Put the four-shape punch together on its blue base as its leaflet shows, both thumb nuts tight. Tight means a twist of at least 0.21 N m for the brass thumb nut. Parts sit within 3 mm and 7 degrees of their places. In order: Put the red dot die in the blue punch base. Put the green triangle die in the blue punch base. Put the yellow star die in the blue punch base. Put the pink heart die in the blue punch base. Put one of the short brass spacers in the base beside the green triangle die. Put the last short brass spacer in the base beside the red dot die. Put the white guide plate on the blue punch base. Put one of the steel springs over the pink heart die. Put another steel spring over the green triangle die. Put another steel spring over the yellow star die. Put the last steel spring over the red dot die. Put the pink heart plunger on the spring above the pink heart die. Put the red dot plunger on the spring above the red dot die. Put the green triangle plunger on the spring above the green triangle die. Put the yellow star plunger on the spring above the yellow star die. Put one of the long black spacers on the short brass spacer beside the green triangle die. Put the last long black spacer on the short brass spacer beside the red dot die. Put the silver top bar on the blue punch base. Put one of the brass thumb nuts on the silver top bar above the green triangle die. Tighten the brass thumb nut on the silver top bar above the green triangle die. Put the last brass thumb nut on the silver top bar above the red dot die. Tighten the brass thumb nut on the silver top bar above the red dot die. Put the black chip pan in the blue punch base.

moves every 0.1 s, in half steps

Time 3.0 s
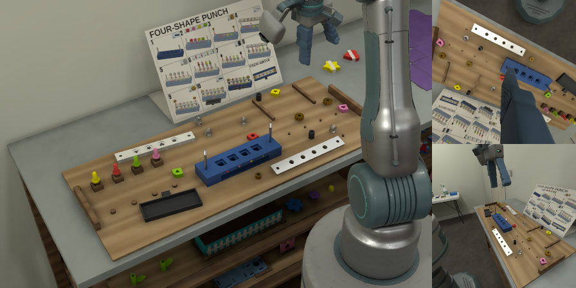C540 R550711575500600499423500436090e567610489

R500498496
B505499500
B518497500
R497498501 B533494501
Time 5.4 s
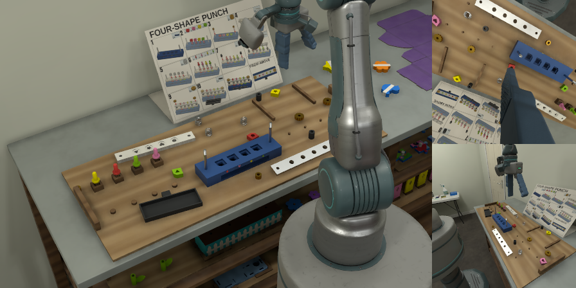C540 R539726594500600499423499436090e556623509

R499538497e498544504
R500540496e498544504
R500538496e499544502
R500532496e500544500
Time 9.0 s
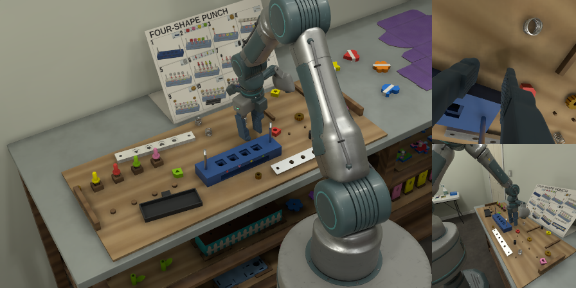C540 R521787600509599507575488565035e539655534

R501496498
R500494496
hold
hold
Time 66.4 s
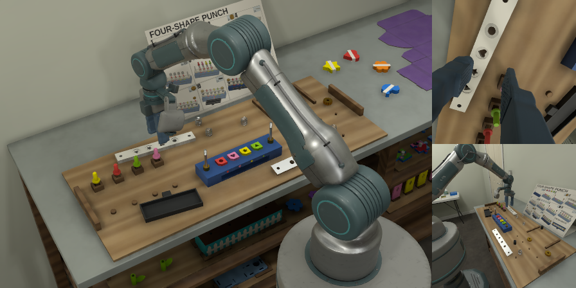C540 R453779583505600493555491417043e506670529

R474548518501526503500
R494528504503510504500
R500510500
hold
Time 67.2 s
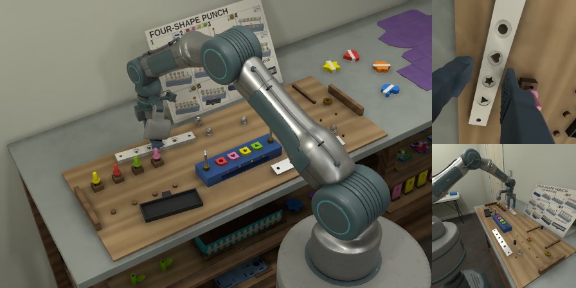C540 R447787587504600492539491408043e503676532

R504528497
R503530499
R502518501500500500460
R502506501500500500460
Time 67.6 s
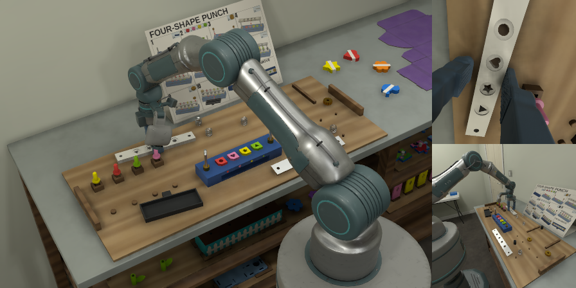C540 R447793587504600492539491408043e502679533

R501500498500500500460
R501498498
R501498498500500500490
R503498499500500500490
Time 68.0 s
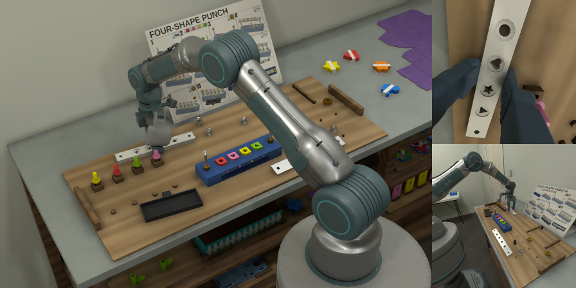C540 R447793587504600492539491408033e502679533

R503498499502500501490
R503494499
R501486498
R501464498
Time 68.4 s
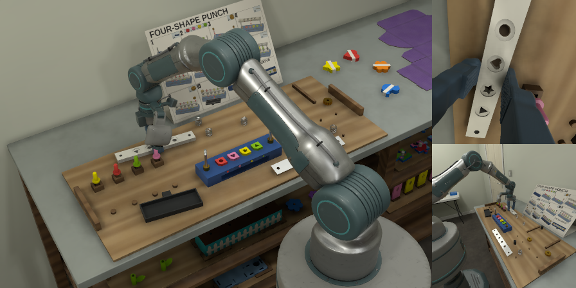C540 R447791587504600492539491408033e502678533

R501438498
R503406499500502500500
R507388499500512500500
R524398496498544499500
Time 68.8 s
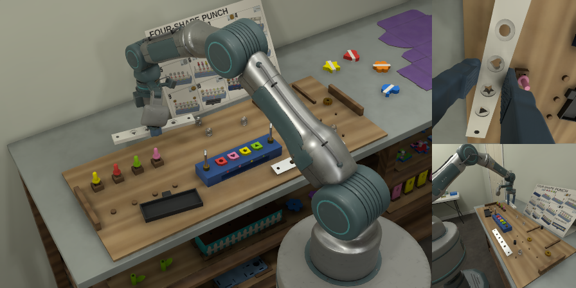C540 R448775587503600493536492407033e506670529

R545424493498578499500
R559454493500596500500
R563474493500600500500
R563486493499600502500
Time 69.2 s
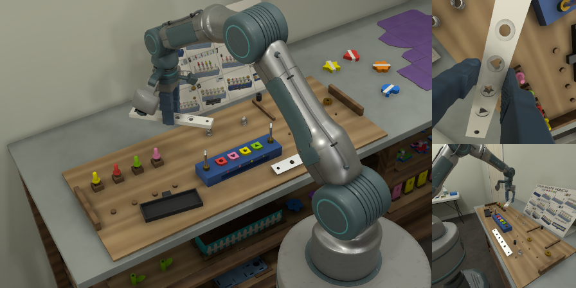C540 R458764585498600492473492404033e515659525

R561490494499598502500
R561492494500598500500
R559494493500598500500
R559492493500598500500
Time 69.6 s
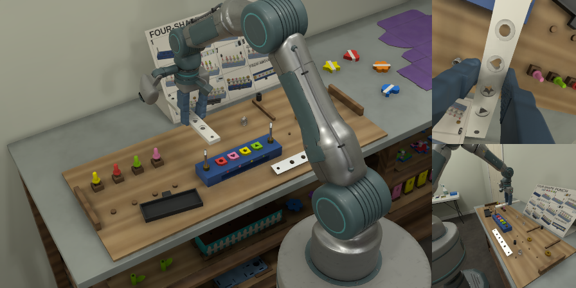C540 R472763584492600496412491454033e525651521

R559492493501600498500
R559492493501600498500
R559492493500598500500
R563492493500598500500
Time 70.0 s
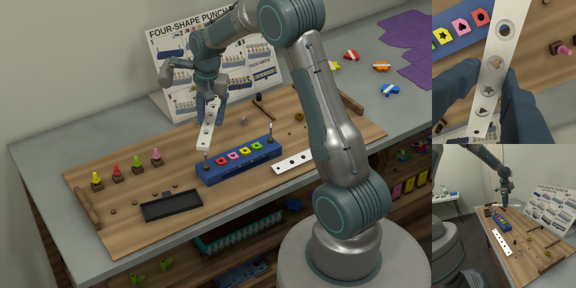C540 R485762582492600502403491525033e532645516

R568492492501598498500
R572494492499598497500
R572498492498590499500
R556508494500564500500
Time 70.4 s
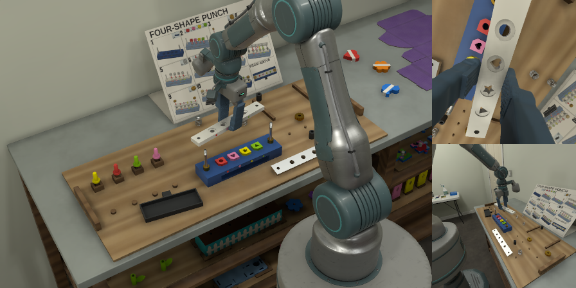C540 R499762581494600506440492580033e539641512

R534514494501538498500
R513512495
R504504497501504498500
hold
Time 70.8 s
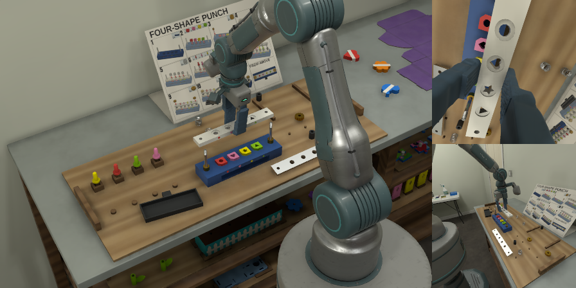C540 R502765581496600507449492586033e540640512

R501496498500500500500
R503496495
R508496484
R511498472500502500500
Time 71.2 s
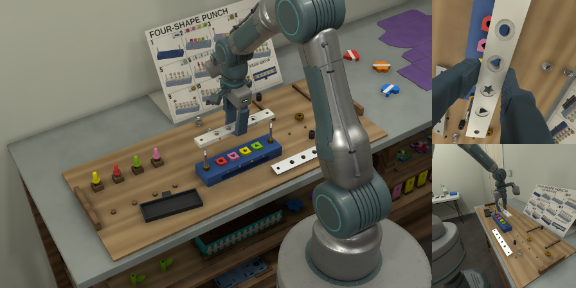C540 R503765579496600507449492586033e541640511

R513500468
R513504473
R508506484
R503506493
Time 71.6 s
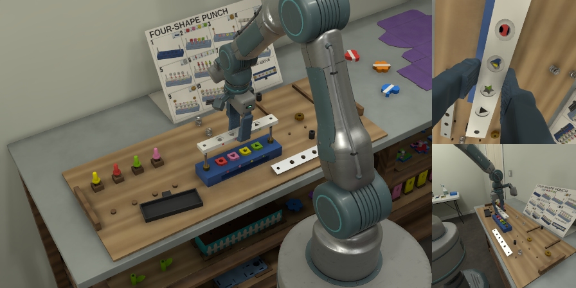C540 R505766575496600507450492586033e542638508

R502506496
R501504498
R504504500
R506504501
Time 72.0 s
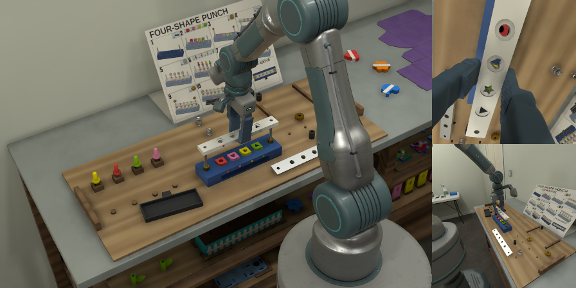C540 R505768575496600506450493586033e541639509

hold
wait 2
R504502500
R504508500
R504514500
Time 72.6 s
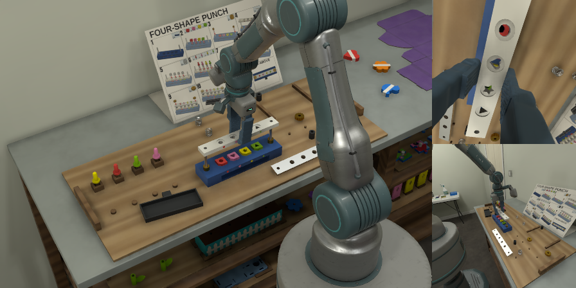C540 R505768575496600507449492586033e541639510

R504514500
R504508497
R500502496
R496500494
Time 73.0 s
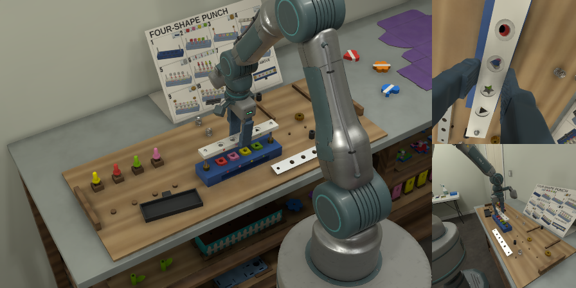C540 R505771575496600507449492586033e540640511

R495502493
R495502496
R497502496
R501504498
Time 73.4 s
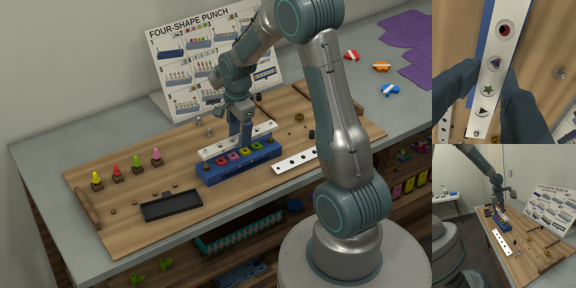C540 R505771574497600507449493586033e540640511

R503504499
hold
hold
R502520496
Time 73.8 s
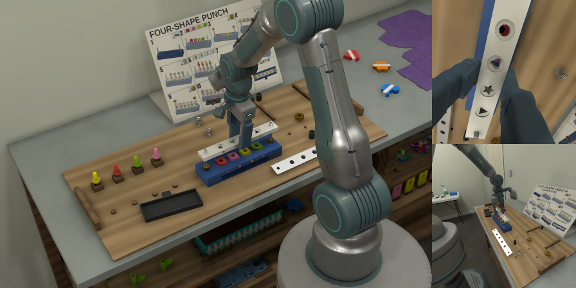C540 R505772575496600507450492586033e540640512

R502540496
R502544496
R501530498
R502514496
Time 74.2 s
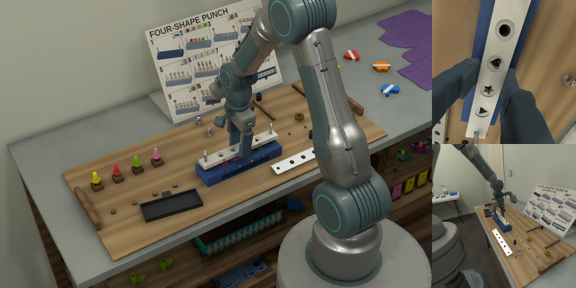C540 R505780574496600507449492586033e537643516

hold
hold
hold
R501498498500500500510
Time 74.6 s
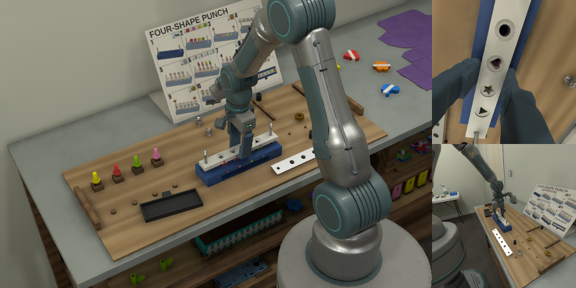C540 R505781574496600507449492586033e537644517

R501498498500500500509
hold
hold
hold
R501496498
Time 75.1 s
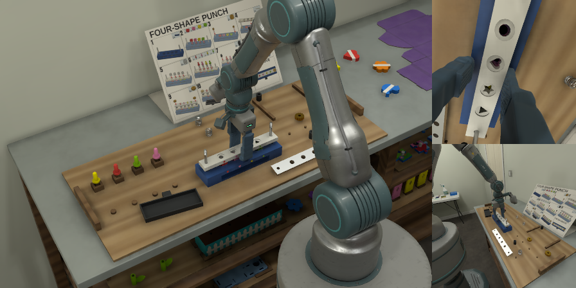C540 R505781574496600507449492586042e537644517

R500492500
R496474505
R489458515500500500491
R470466543498500499500
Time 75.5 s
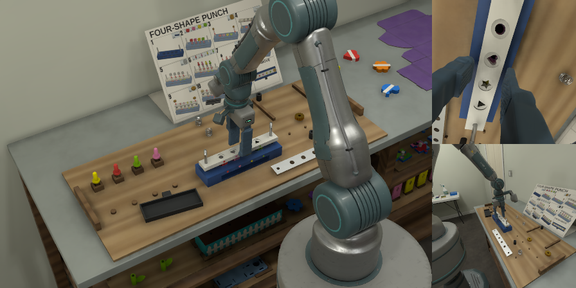C540 R504778575496600506449492586042e538643515

R450486578496500498500
R435510600493500497500
R433520603494500495500
R439524595495500496500
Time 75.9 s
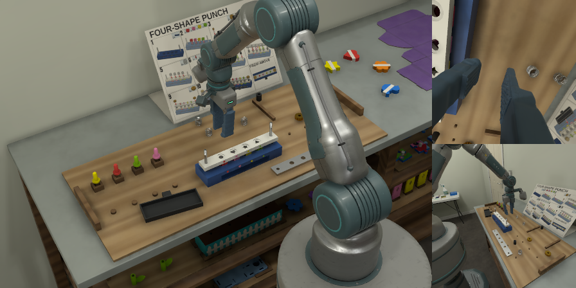C540 R492777595499600502449498586033e530654529

R446526581496500498500
R463530553
R481534526
R495520506
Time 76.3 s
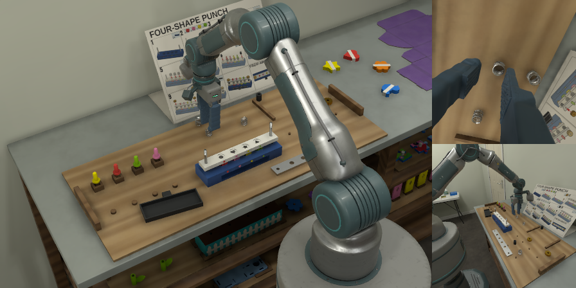C540 R484783608500600499449501586033e523667539

R500506500
hold
hold
R501516498
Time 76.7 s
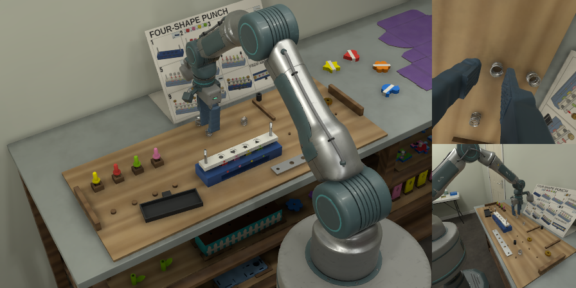C540 R484785608500600500449500586033e523667539

R503532499
R503534499
R502520496500502500467
R503508495
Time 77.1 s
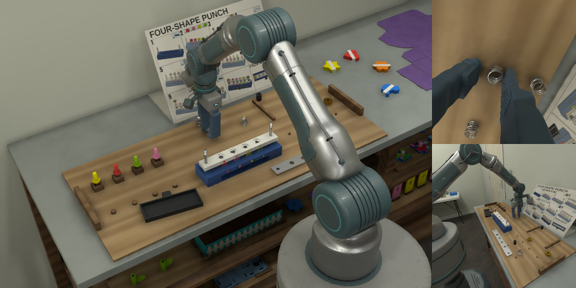C540 R484791608500600500449500586033e522670541

hold
hold
hold
hold
hold
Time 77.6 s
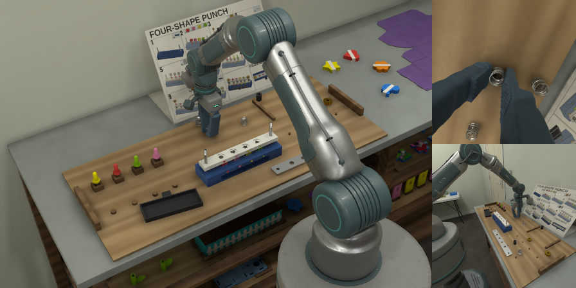C540 R484792608500600500450500586019e522670542

R499494497
R502486496
R509472482
R518458462
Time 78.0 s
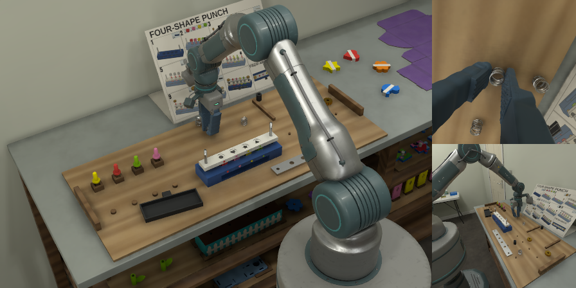C540 R485788606500600500450500586019e523668540

R532448429
R544446403
R551446389
R552448387
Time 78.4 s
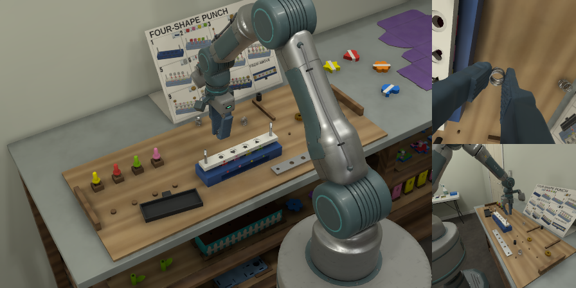C540 R494778586499600501450499587019e530652526

R547458396
R542470412
R528496442
R515514469496500498500
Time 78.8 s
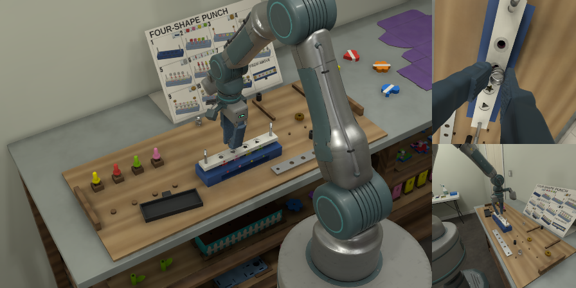C540 R501774571500600500450500586019e537642513

R505518489
hold
hold
hold
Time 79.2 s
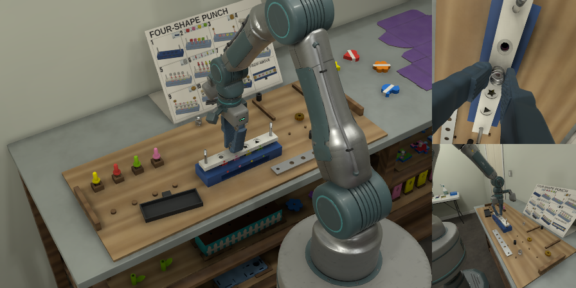C540 R502776570500600499450501586019e536643514

hold
R503500499506498492500
R504504500510498485500
R502506496510500485500
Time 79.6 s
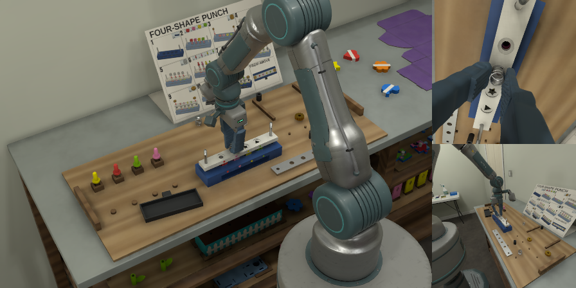C540 R502776570507600503449501586019e534643514

R501506498506500492500
R499502497
R500500496
R500498496
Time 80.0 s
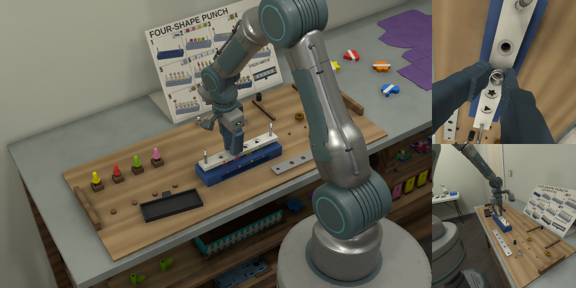C540 R502777570509599505449500586019e533643513

hold
R501498498496500503500
R501500498494500508500
R501500498492500512500
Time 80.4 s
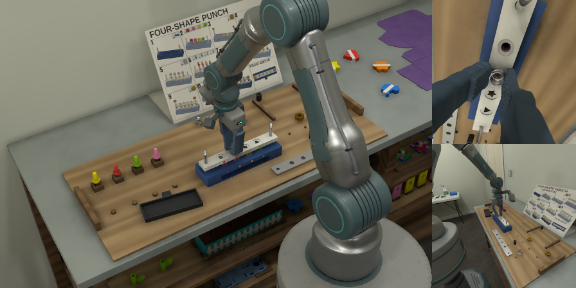C540 R502778570505600502449501586019e534643514

R503500499494500513500
R503500499496500509500
hold
hold
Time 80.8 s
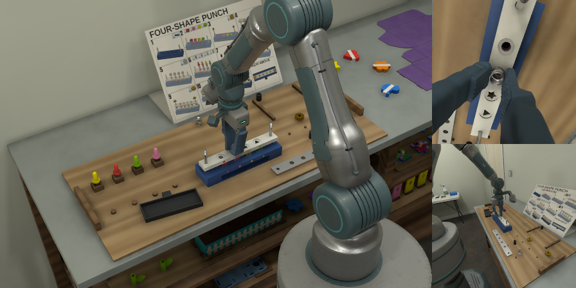C540 R502778570500600499449501586019e535643515

hold
R501496498500500500510
hold
hold
hold
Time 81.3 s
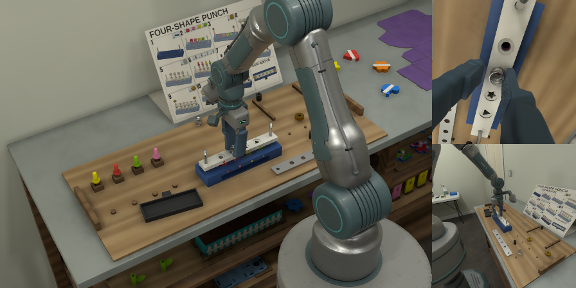C540 R502778570500600499449501586029e535643515

hold
R500496500
R499484502
R502464505
R506458529500500500504
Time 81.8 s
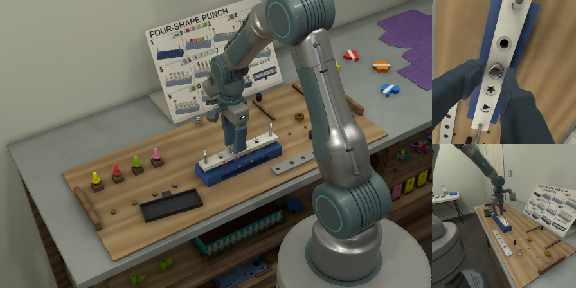C540 R502775571500600499449501586029e536642514

R513472570
R519498604
R521516619
R523524619503500499500
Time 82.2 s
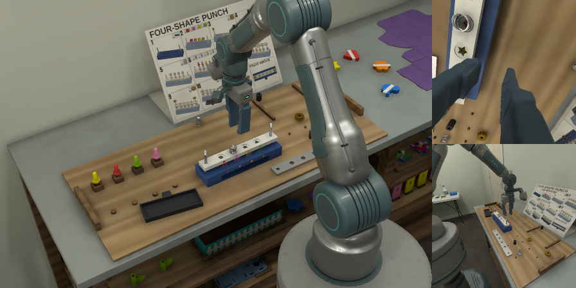C540 R505773590500600498449502586033e537648524

R523524619
R522526612
R518530602
R513534575
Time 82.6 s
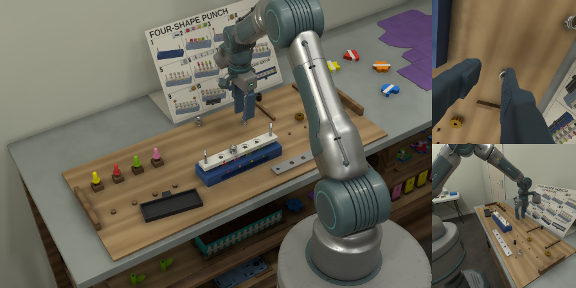C540 R510780616500600499449501586033e537661540

R507536541
R502530514
hold
hold
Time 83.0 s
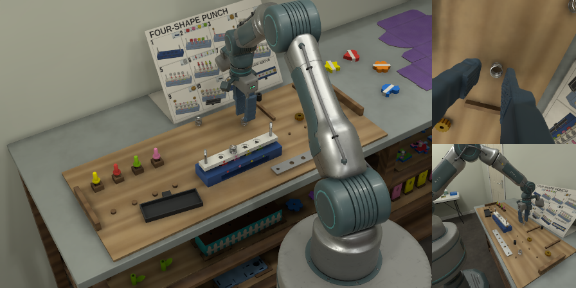C540 R511785620500600499449501586033e536667546

hold
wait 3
R498496495
hold
hold
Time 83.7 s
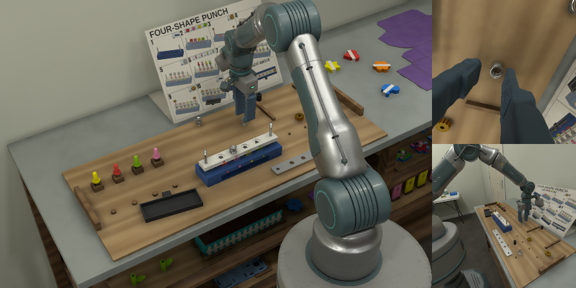C540 R511785620500600500449500586033e536667545

hold
R502516501
R502534501
R503534499
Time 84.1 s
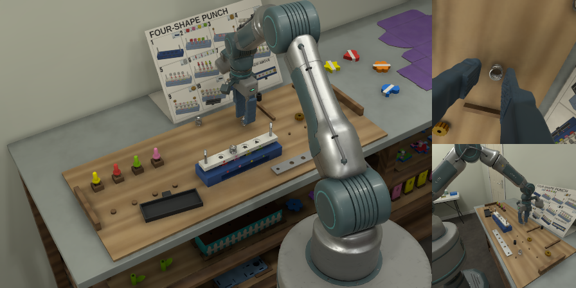C540 R511787620501600500449501586033e536669547

R502520496502500501467
hold
hold
hold
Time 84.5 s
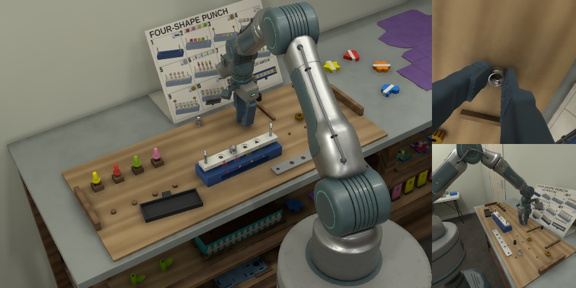C540 R511792620500600500449500586020e536670548

hold
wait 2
R500494496
R501488494
R505472480
